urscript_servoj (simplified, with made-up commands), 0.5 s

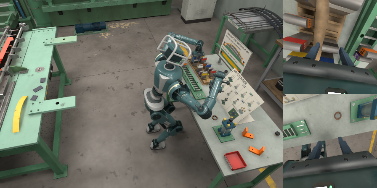R joints 154 73 -115 120 -55 113 -130, 291 -321 1091, -1 0 -100, 0 -100 0, 54. L joints 119 57 -117 99 -75 86 -53, 463 315 937, 0 0 -100, -100 0 0, 64. Torso joints 306. Base. Camera -487 -1217 2229, 14 67 -73, 98 -22 -1
right: servoj([2.6820, 1.2762, -2.0000, 2.1003, -0.9625, 1.9698, -2.2620])
right: rq_move(129)
left: servoj([2.0834, 0.9996, -2.0493, 1.7266, -1.3112, 1.5001, -0.9216])
left: rq_move(107)
set_torso([0.306])
set_base([0.000, 0.000, 0.0000])

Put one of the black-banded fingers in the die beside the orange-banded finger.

left: servoj([2.0501, 1.0121, -2.0576, 1.7497, -1.3439, 1.4555, -0.9092])
